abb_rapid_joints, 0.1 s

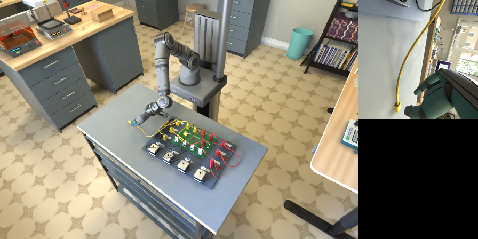R joints 12 40 39 104 77 -67 -118, 561 4 902, 5 -78 -62, 100 7 0, 14, tips 13 20 105, 13 58 106, 5 37 62. Torso joints 509. Base. Camera 1008 718 1758, -51 -45 -73, -62 78 -5
MoveAbsJ [12.4,39.7,38.6,103.6,77.4,-66.7,-118.2], vmax, fine, tool0;
g_MoveTo 14.5;
Set_thumb [12.8,20.4,104.7];
Set_index [13.3,58.3,105.6];
Set_middle [5.4,36.7,62.1];
Set_torso [509.2];
Set_base [0.0,0.0,0.0];

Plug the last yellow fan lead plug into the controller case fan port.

MoveAbsJ [12.8,39.8,38.4,103.7,77.0,-66.2,-118.1], vmax, fine, tool0;
Set_thumb [12.9,21.0,104.5];
Set_index [13.2,58.5,105.6];
Set_middle [4.5,36.8,62.2];
Set_base [0.0,-0.2,0.0];
